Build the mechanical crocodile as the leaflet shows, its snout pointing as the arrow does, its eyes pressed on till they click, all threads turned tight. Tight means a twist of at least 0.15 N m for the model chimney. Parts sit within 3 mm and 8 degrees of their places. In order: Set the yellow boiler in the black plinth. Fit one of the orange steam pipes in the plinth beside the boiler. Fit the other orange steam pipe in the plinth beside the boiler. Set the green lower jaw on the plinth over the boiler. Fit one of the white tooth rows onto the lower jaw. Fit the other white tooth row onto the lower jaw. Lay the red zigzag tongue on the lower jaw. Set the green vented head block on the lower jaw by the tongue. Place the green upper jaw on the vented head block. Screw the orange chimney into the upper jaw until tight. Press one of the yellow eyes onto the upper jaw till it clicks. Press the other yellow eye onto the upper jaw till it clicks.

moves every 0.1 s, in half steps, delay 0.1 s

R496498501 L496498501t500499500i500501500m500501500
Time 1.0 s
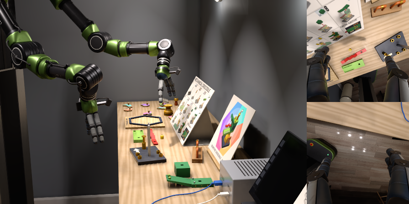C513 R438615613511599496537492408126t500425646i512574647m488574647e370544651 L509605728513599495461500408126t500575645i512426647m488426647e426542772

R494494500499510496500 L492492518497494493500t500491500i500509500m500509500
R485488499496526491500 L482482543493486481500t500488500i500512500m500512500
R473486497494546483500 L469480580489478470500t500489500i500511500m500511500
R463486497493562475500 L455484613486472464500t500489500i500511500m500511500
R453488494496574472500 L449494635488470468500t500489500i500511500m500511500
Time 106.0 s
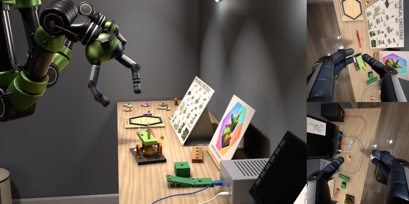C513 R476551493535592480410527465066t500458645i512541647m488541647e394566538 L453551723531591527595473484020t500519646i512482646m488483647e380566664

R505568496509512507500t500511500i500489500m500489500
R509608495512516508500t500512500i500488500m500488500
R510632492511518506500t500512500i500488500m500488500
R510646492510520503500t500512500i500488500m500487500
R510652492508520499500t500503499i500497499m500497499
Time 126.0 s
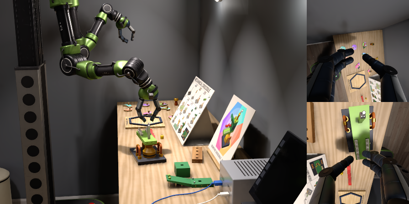C513 R487621691496600498403496475020t500481646i512518647m488518647e399565733 L453551920531591527595473484020t500519646i512482646m488483647e381566860

Rt500491503i500509503m500510503
Rt500475505i500525505m500525505
Rt500455502i500543502m500543502
Rt500454497i500543498m500543498
Ri500530496
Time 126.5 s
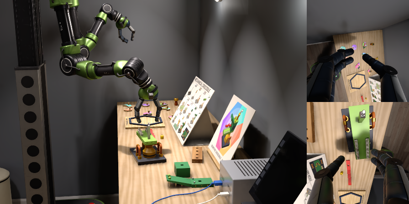C513 R487621692496600498403496475064t500458651i512540652m488540651e399565733 L453551920531591527595473484020t500519646i512482646m488483647e381566860

Rt500483496i500519496m500519496
hold
Rt500497499
R498498507499500496500t500505499i500496499m500496499
R499498530495502482500t500512500i500489500m500488500
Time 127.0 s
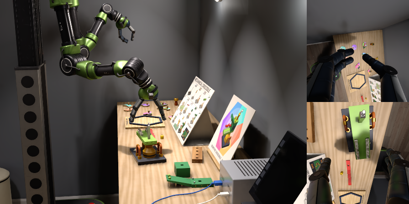C513 R487621692496600498403496475126t500425646i512574647m488574647e399565733 L453551920531591527595473484020t500519646i512482646m488483647e381566860

R498500563494504466500t500511500i500489500
R499514599495506459500t500511500i500489500m500489500
R500532624498506462500t500511499i500490499m500489499
R506554633505506479500t500511500i500490500m500489500
R510570627509506496500t500511500i500489500m500489500
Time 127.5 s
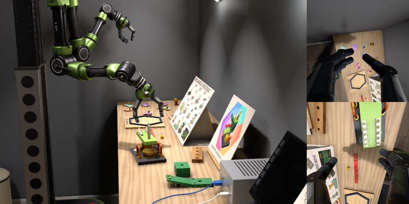C513 R488624708517598495404515477096t500443646i512556647m488555647e385566742 L453551920531591527595473484020t500519646i512482646m488483647e381566860

R513580606512506508500t500512498i500488499m500488497
R512580583511504513500t500511495i500489496m500488494
R509574558509502512500t500512489i500488490m500487488
R505564541507502508500t500513486i500487485m500488487
R503554525t500512489i500489488m500489490
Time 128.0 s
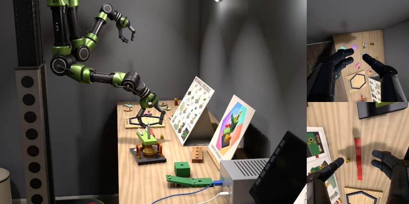C513 R491640728511599501402511482059t500461639i512538640m488536638e385566741 L453551920531591527595473484020t500519646i512482646m488483647e381566860

R501544513t500511494i500490493m500491495
R500528504t500500499i500501500m500501499
Rt500505497i500496498m500495498
Rt500503499i500498499m500498499
Rt500506498i500495498m500495499
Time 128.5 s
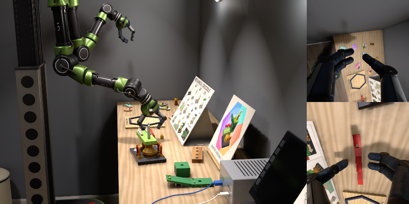C513 R492647730510599502402511482039t500472629i512528631m488527631e388566741 L453551920531591527595473484020t500519646i512482646m488483647e381566860

Rt500507498i500495499m500496499
Rt500500501i500499500m500500501
R500510500
R502526499m500502501
R504540499t500498500
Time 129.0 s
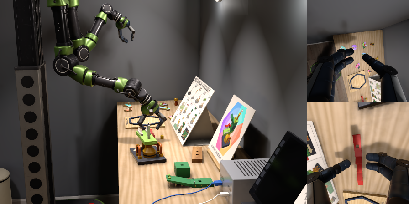C513 R492648730511599502402511482032t500475629i512525630m488525631e388566741 L453551920531591527595473484020t500519646i512482646m488483647e381566860

R506550498
R506550498
R504548499
R500536500
hold
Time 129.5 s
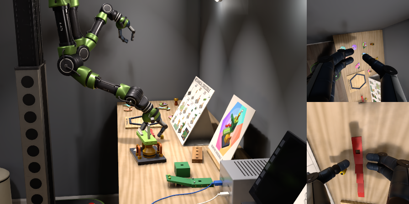C513 R493657730510599502402511482034t500474629i512525630m488525631e393566740 L453551920531591527595473484020t500519646i512482646m488483647e381566860

hold
hold
hold
R499500498
R499504498
R500506500
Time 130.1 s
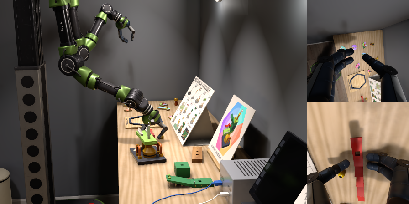C513 R493660730511599502402511482034t500474629i512525630m488525631e395566739 L453551920531591527595473484020t500519646i512482646m488483647e381566860

R500508500
R500510500
R500510500
R500508500
hold
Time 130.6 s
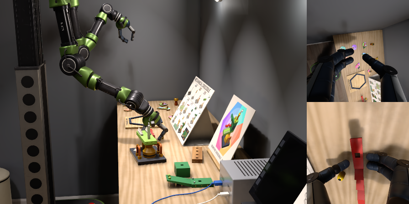C513 R493662730510599502402511482034t500474629i512525630m488525631e396566739 L453551920531591527595473484020t500519646i512482646m488483647e381566860

R497498499
hold
hold
hold
hold
hold
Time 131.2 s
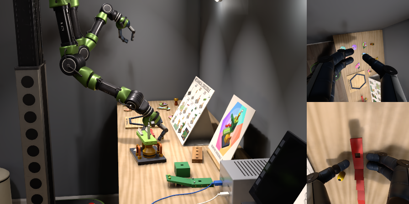C513 R493662730510599502402511482034t500474629i512525630m488525631e396566739 L453551920531591527595473484020t500519646i512482646m488483647e381566860

Rt500501500i500499500m500498500
Rt500505500i500495500m500495500
Rm500495500
R500500500t500505500m500495500
Rt500505500i500495500m500495500
Rt500505500m500495500
Rt500505500i500496500m500495500
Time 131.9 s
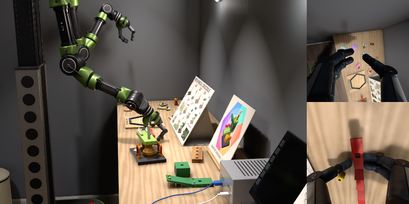C513 R494662730511599502402511482023t500480629i512520630m488519631e396566739 L453551920531591527595473484020t500519646i512482646m488483647e381566860

Rt500502500i500495500m500499500
Ri500500501
Rt500504498i500498499m500496498
Rt500508495i500496497m500493496
Rt500510494i500493496m500492496
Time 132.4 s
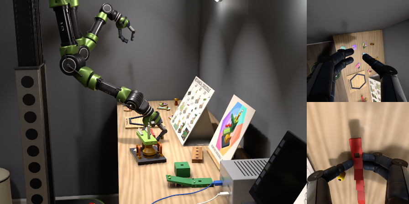C513 R494662730511599502402511482017t500483629i512517631m488517631e396566739 L453551920531591527595473484020t500519646i512482646m488483647e381566860

Rt500508496i500494497
R497484499i500495498
R497460499t500507497
R497442499t500508496i500494498m500493497
R497436499
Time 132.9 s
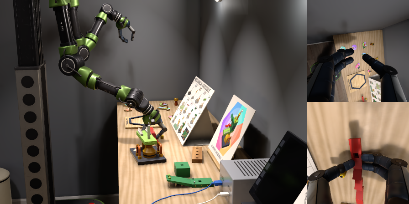C513 R494658730511599502402511482013t500485628i512515629m488515630e395566739 L453551920531591527595473484020t500519646i512482646m488483647e381566860

R497450499
R497470499
hold
hold
R500498500
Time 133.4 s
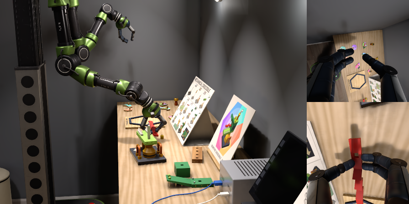C513 R493651730511599502402511482013t500485628i512515630m488515630e391566740 L453551920531591527595473484020t500519646i512482646m488483647e381566860

hold
R499490498
R499470496
R496444491499500496500t500509495
R494410474498498490500
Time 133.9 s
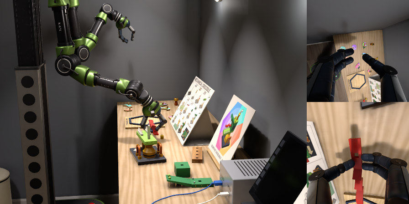C513 R494648730511599502402511482013t500485628i512515630m488515630e390566740 L453551920531591527595473484020t500519646i512482646m488483647e381566860

R490386452495498482500
R489378425491498476500
R485382405487498473500
R484394384483496477500
R485408371483496483500
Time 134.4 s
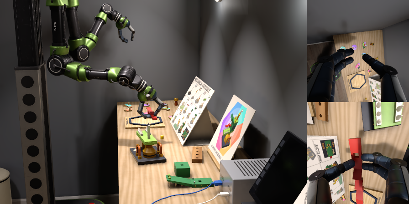C513 R492628719523597498404522480013t500485628i512515630m488515630e381566743 L453551920531591527595473484020t500519646i512482646m488483647e381566860

R485424358487496494500
R487440353494494502500
R486458358505494509500
R486476368515492511500
R487496387521494509500
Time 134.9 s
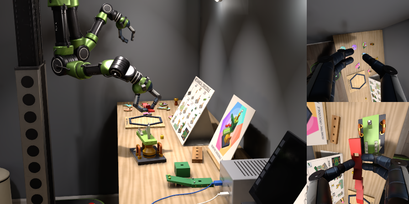C513 R489612688527596494406525475013t500485628i512515630m488515630e387566740 L453551920531591527595473484020t500519646i512482646m488483647e381566860

R489512410520494507500
R492524439515496505500
R495528464
R495520482
R498510494
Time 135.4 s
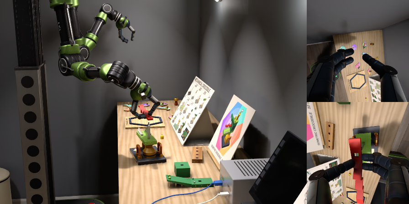C513 R487615673523597506406524475012t500486628i512515630m488515630e398565728 L453551919531591527595473484020t500519646i512482646m488483647e381566860

R498502501500500500500
hold
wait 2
R498502501501500502500
R496506501t500509494m500493498
R498510501501500504500
